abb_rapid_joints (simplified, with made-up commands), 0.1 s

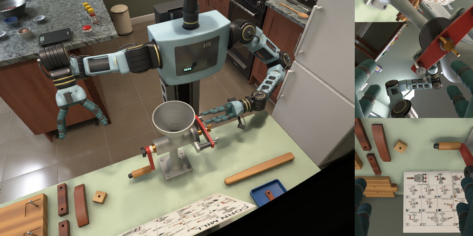R joints 115 122 -72 125 100 -100 -86, 300 -489 292, 50 0 -87, 0 100 0, 112, tips 19 -66 131, 19 66 131, -19 66 131, -19 -66 131. L joints 19 50 -50 125 -50 33 -42, 328 -36 153, -1 -100 0, 66 0 75, 91, tips 18 53 132, 19 -54 132, -19 -53 131, -19 52 131. Torso joints 701. Base. Camera 835 -348 832, -62 21 -76, 37 93 -5
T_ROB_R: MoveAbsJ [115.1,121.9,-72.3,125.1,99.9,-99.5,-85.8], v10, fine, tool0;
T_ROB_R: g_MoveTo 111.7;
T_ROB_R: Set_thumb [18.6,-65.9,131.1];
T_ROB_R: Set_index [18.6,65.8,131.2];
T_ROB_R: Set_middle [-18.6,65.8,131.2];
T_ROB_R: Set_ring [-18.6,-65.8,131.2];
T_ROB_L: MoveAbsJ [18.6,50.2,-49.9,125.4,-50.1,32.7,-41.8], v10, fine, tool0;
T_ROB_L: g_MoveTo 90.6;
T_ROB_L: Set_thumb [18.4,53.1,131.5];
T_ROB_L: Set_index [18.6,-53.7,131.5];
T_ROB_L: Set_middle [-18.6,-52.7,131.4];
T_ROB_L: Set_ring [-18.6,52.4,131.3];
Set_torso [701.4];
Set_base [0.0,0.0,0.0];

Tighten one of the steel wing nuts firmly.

T_ROB_R: Set_thumb [18.6,-65.8,131.2];
T_ROB_R: Set_index [18.6,65.7,131.2];
T_ROB_R: Set_middle [-18.6,65.7,131.2];
T_ROB_R: Set_ring [-18.6,-65.7,131.2];
T_ROB_L: MoveAbsJ [19.6,50.3,-50.9,125.5,-49.1,32.0,-37.7], v40, fine, tool0;
T_ROB_L: g_MoveTo 70.9;
T_ROB_L: Set_thumb [18.4,42.1,131.5];
T_ROB_L: Set_index [18.6,-42.7,131.5];
T_ROB_L: Set_middle [-18.6,-41.7,131.4];
T_ROB_L: Set_ring [-18.6,41.4,131.3];
Set_base [0.0,0.1,0.0];
